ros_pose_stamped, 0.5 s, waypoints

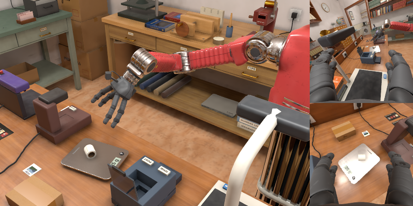R 507 -611 204, 64 -31 -71, -43 -90 0, 126, tips 18 -74 147, 18 74 147, -18 74 147, -18 -74 147. L 418 66 395, 40 -91 -12, -88 -35 -31, 126, tips 18 74 147, 18 -74 147, -18 -74 147, -18 74 147. Camera 1110 111 835, -66 -52 -54, -62 78 -1
right_pose: {position: {x: 0.5067, y: -0.6107, z: 0.2040}, orientation: {x: 0.901, y: -0.205, z: 0.372, w: 0.086}}
right_gripper: {position: 0.1261}
right_thumb: {thumb_x: 0.0184, thumb_y: -0.0741, thumb_z: 0.1467}
right_index: {index_x: 0.0184, index_y: 0.0737, index_z: 0.1470}
right_middle: {middle_x: -0.0184, middle_y: 0.0741, middle_z: 0.1467}
right_ring: {ring_x: -0.0184, ring_y: -0.0736, ring_z: 0.1466}
left_pose: {position: {x: 0.4177, y: 0.0658, z: 0.3954}, orientation: {x: 0.555, y: -0.502, z: 0.607, w: 0.269}}
left_gripper: {position: 0.1261}
left_thumb: {thumb_x: 0.0184, thumb_y: 0.0740, thumb_z: 0.1466}
left_index: {index_x: 0.0184, index_y: -0.0741, index_z: 0.1465}
left_middle: {middle_x: -0.0184, middle_y: -0.0741, middle_z: 0.1465}
left_ring: {ring_x: -0.0184, ring_y: 0.0741, ring_z: 0.1465}

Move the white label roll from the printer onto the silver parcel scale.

right_pose: {position: {x: 0.5058, y: -0.6106, z: 0.2052}, orientation: {x: 0.903, y: -0.203, z: 0.368, w: 0.084}}
right_thumb: {thumb_x: 0.0184, thumb_y: -0.0743, thumb_z: 0.1470}
right_index: {index_x: 0.0184, index_y: 0.0743, index_z: 0.1468}
right_middle: {middle_x: -0.0184, middle_y: 0.0739, middle_z: 0.1468}
right_ring: {ring_x: -0.0184, ring_y: -0.0729, ring_z: 0.1472}
left_pose: {position: {x: 0.4180, y: 0.0656, z: 0.3949}, orientation: {x: 0.555, y: -0.502, z: 0.606, w: 0.268}}
